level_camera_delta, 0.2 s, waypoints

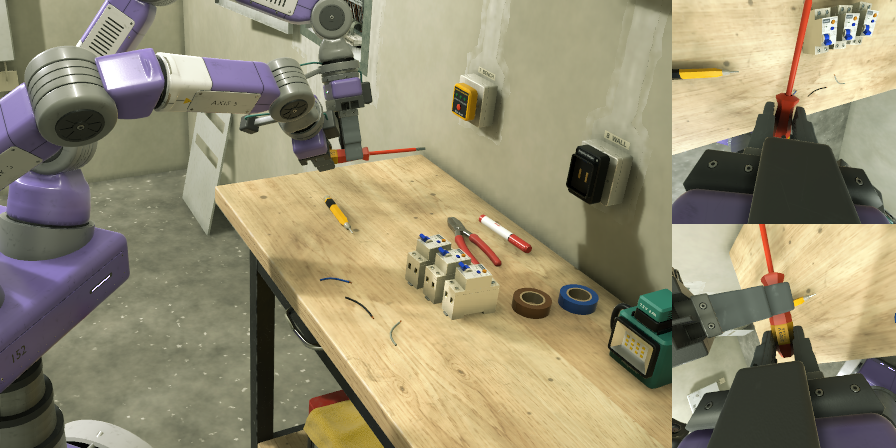R 5 531 1219, 27 72 64, 17 62 -77, 25. L 52 530 1234, 20 92 -34, 15 -37 -92, 26. Camera 717, 2 48 88, 100 -5 0

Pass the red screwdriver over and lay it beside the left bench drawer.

R500500500500500500539 L500499500500500500474
